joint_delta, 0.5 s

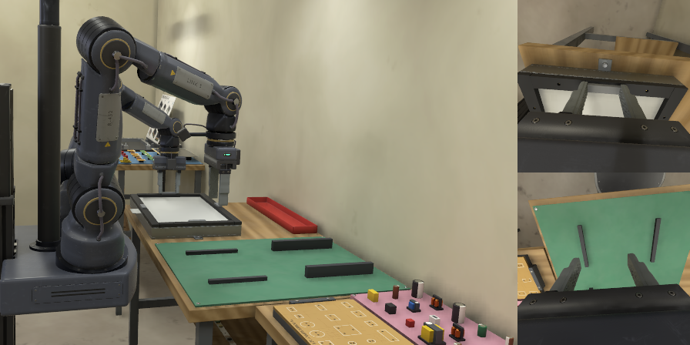R joints -4 1 11 114 -21 71 23, 338 -200 186, 0 0 -100, 1 100 0, 72. L joints 61 31 24 76 -25 68 -123, 389 561 54, -1 -10 -99, 100 -1 -1, 49. Torso joints 445. Base. Camera -70 -1522 465, 35 92 -15, 94 -35 6

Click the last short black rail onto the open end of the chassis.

R500501500499500501501500 L501509497502497488500490 B500500500
